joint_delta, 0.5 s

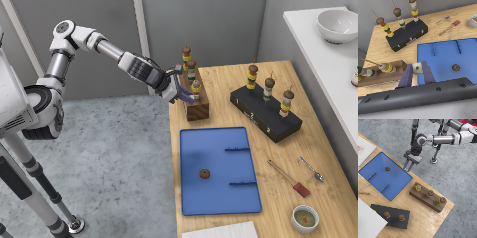R joints -57 104 78 131 111 64 -62, 724 -131 229, 65 -28 -70, -39 -92 0, 25. Torso joints 486. Base. Camera 277 -837 1044, 33 58 -74, 84 -54 -5

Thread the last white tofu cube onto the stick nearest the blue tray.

R447500461465431486596499 B500500500
